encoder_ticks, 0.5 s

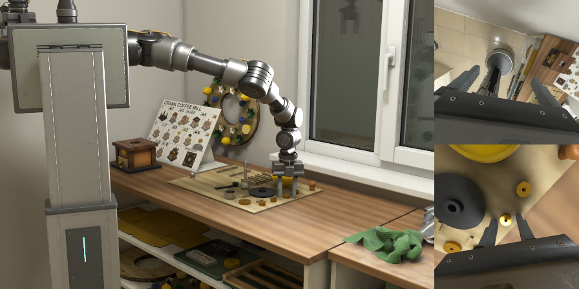R joints 112 125 -147 68 -50 2 -125, -19 -740 27, 1 0 -100, -26 -97 0, 40. L joints 146 24 -109 118 -71 48 -149, 398 163 563, 0 0 -100, 47 -88 0, 110. Torso joints 876. Base. Camera -1807 42 666, 94 -27 -23, -28 -96 -1
3322,3467,377,2826,1483,2069,630,40,3715,2324,808,3387,1246,2594,351,110,876,0,0,2048

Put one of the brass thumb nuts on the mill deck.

3339,3474,380,2816,1471,2059,615,0,3717,2323,808,3385,1244,2596,349,110,875,0,0,2048
